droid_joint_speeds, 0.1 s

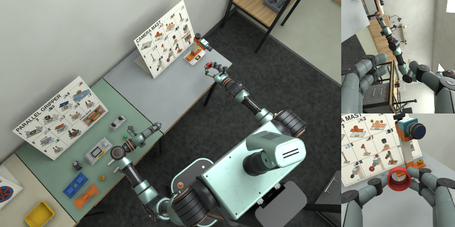R joints -10 24 94 -4 -11 131, 588 -387 144, 96 -6 -27, -12 -97 -20, 28, tips 0 -23 145, 12 22 147, -12 22 146. L joints 5 17 89 107 -90 79, 443 105 255, 0 -100 0, -26 0 97, 35, tips 0 27 145, 12 -25 146, -12 -25 147. Torso joints 835. Base. Camera 146 295 1434, 25 -23 -94, -60 -80 3

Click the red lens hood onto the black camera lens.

[0.05, 0.28, -0.39, 0.12, 0.80, -0.15, 0.90, 0.000, 0.000, 0.000, 0.000, 0.000, 0.000, 0.000, 0.000, 0.000, 0.00, -0.01, 0.01, -0.01, 0.00, 0.01, 0.72, 0.000, 0.000, 0.000, 0.000, 0.000, 0.000, 0.000, 0.000, 0.000, 0.000, 0.000, 0.000, 0.00]
